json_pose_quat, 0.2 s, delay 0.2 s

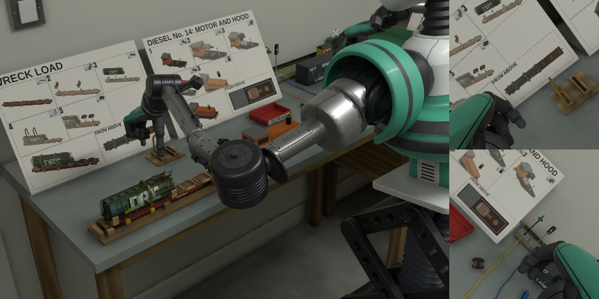R 488 -245 164, 13 3 -99, 95 27 13, 60, tips 15 9 124, 24 84 126, 6 85 125, -10 40 66, -21 39 60. L 505 442 107, -1 1 -100, -100 -4 1, 37, tips 15 -11 124, 15 -82 125, 6 -44 74, -10 -40 66, -22 -39 60. Base. Camera -579 1026 786, 70 -52 -50, -61 -79 -2
{"right": {"position": [0.488, -0.245, 0.164], "rotation": [0.043, 0.604, 0.794, 0.051], "gripper": 0.060, "thumb": [0.015, 0.009, 0.124], "index": [0.024, 0.084, 0.126], "middle": [0.006, 0.085, 0.125], "ring": [-0.010, 0.040, 0.066], "little": [-0.021, 0.039, 0.060]}, "left": {"position": [0.505, 0.442, 0.107], "rotation": [0.003, 0.722, -0.692, -0.006], "gripper": 0.037, "thumb": [0.015, -0.011, 0.124], "index": [0.015, -0.082, 0.125], "middle": [0.006, -0.044, 0.074], "ring": [-0.010, -0.040, 0.066], "little": [-0.022, -0.039, 0.060]}, "base": [0.000, 0.000, 0.000]}

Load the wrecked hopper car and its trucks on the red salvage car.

{"right": {"little": [-0.021, 0.039, 0.059]}, "left": {"position": [0.567, 0.394, 0.102], "rotation": [0.001, 0.722, -0.692, 0.000], "index": [0.015, -0.083, 0.125], "middle": [0.006, -0.044, 0.073], "little": [-0.021, -0.039, 0.060]}}
